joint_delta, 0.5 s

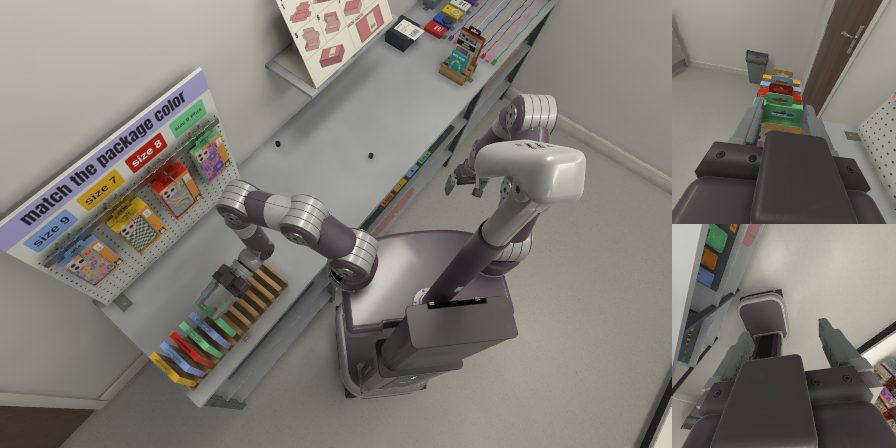R joints 8 20 31 117 0 12 -8, 345 -227 215, 0 0 -100, 0 -100 0, 94. L joints 64 50 36 103 69 -83 9, 26 591 236, -69 70 -18, 71 70 -1, 55. Torso joints 817. Base. Camera -292 293 1435, 41 -7 -91, -11 -99 2

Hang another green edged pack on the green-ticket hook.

R500500500500501500499500 L455382394512584559294497 B500500500
